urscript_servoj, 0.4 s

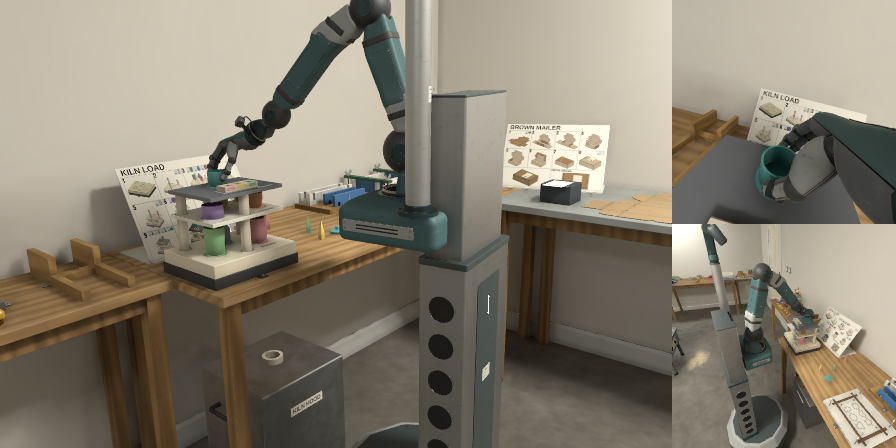R joints -13 9 131 -11 39, 560 153 1062, 25 45 -86, 95 -29 12, 47, tips 14 15 125, 21 77 126, 4 76 125. Torso joints 650. Base. Camera -619 1259 1326, 56 -79 -25, -82 -57 -3
servoj([-0.2344, 0.1494, 2.2789, -0.1989, 0.6805])
rq_move(130)
set_thumb([0.014, 0.015, 0.125])
set_index([0.021, 0.077, 0.126])
set_middle([0.004, 0.076, 0.125])
set_torso([0.650])
set_base([0.000, 0.000, 0.0000])

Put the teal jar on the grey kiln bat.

servoj([-0.2340, 0.1504, 2.2785, -0.1989, 0.6803])
rq_move(99)
set_thumb([0.014, 0.007, 0.125])
set_index([0.021, 0.085, 0.126])
set_middle([0.004, 0.084, 0.125])
